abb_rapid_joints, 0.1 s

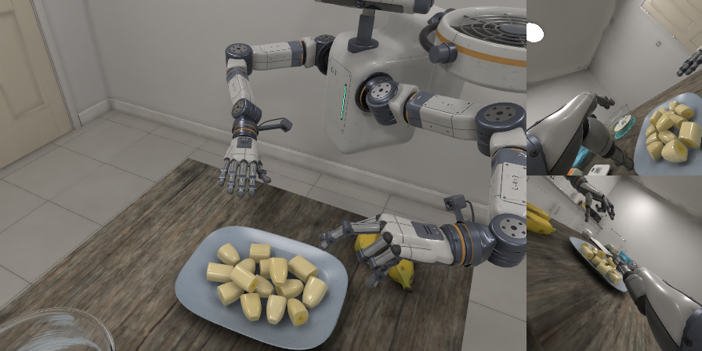R joints 89 8 -99 93 45 -19 44, 423 232 798, 19 48 -86, 24 82 51, 29, tips 57 103 74, 26 140 101, 5 154 102, -18 144 97, -40 123 85. L joints 56 114 -77 66 18 64 76, 344 573 916, 72 -15 -68, -63 27 -73, 96, tips 15 13 123, 24 -106 124, 7 -106 125, -10 -40 66, -21 -39 59. Torso joints 360. Camera 589 928 1390, -23 -77 -60, -96 28 0
T_ROB_R: MoveAbsJ [89.2,8.4,-98.9,92.9,45.4,-18.6,44.3], vmax, fine, tool0;
T_ROB_R: g_MoveTo 29.1;
T_ROB_R: Set_thumb [57.4,103.0,74.4];
T_ROB_R: Set_index [26.3,140.4,100.8];
T_ROB_R: Set_middle [4.5,153.8,102.0];
T_ROB_R: Set_ring [-17.6,144.5,97.3];
T_ROB_R: Set_little [-39.6,122.6,85.5];
T_ROB_L: MoveAbsJ [56.2,114.1,-76.6,66.0,18.0,64.1,75.7], vmax, fine, tool0;
T_ROB_L: g_MoveTo 96.0;
T_ROB_L: Set_thumb [15.0,12.5,122.9];
T_ROB_L: Set_index [23.9,-105.7,124.3];
T_ROB_L: Set_middle [6.5,-106.4,125.1];
T_ROB_L: Set_ring [-9.6,-40.4,66.1];
T_ROB_L: Set_little [-21.3,-39.2,59.5];
Set_torso [359.7];

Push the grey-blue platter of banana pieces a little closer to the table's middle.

T_ROB_R: MoveAbsJ [89.2,10.0,-102.3,96.5,52.9,-19.6,38.5], vmax, fine, tool0;
T_ROB_R: g_MoveTo 28.5;
T_ROB_R: Set_thumb [56.3,103.6,74.8];
T_ROB_R: Set_index [26.5,143.1,97.2];
T_ROB_R: Set_middle [4.5,153.8,101.0];
T_ROB_R: Set_ring [-17.4,144.1,97.9];
T_ROB_R: Set_little [-39.6,122.7,85.3];
T_ROB_L: MoveAbsJ [56.3,114.1,-77.0,66.0,18.1,64.1,75.4], vmax, fine, tool0;
T_ROB_L: Set_thumb [15.3,12.7,123.0];
T_ROB_L: Set_index [23.9,-105.6,124.5];
T_ROB_L: Set_middle [6.5,-106.8,125.2];
T_ROB_L: Set_ring [-9.6,-40.4,66.2];
T_ROB_L: Set_little [-21.1,-39.0,59.4];
Set_torso [361.8];
